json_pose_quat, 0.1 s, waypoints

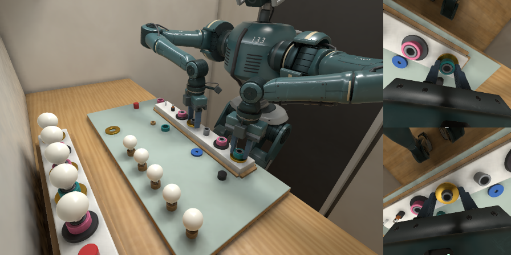R 330 -14 892, 0 0 -100, 26 97 0, 55. L 331 226 895, 1 0 -100, -26 97 -1, 34. Base. Camera 775 523 1287, -54 -66 -52, -80 60 5
{"right": {"position": [0.330, -0.014, 0.892], "rotation": [0.000, -0.130, -0.991, 0.000], "gripper": 0.055}, "left": {"position": [0.331, 0.226, 0.895], "rotation": [0.004, -0.131, 0.991, -0.003], "gripper": 0.034}, "base": [0.000, 0.000, 0.000]}

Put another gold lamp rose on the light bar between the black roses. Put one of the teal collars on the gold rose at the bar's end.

{"right": {"position": [0.330, -0.014, 0.887], "rotation": [0.001, -0.131, -0.991, -0.002], "gripper": 0.045}, "left": {"rotation": [0.003, -0.127, 0.992, 0.002], "gripper": 0.001}, "base": [-0.001, 0.000, 0.000]}
